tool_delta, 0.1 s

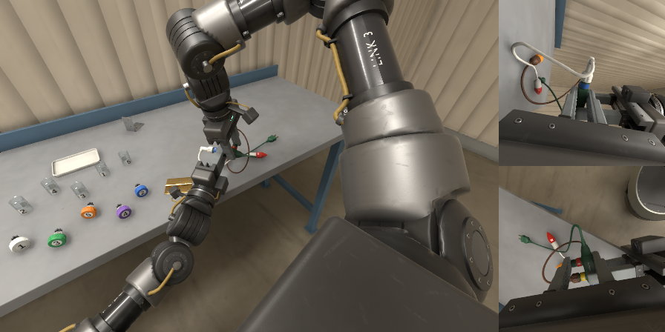R -42 368 481, 20 96 17, -28 23 -93, 39. L -73 380 476, 28 -22 93, -6 -97 -21, 18. Camera 487, 0 67 74, 100 0 0

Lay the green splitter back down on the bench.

R500500500500500500461 L500500500500501500527
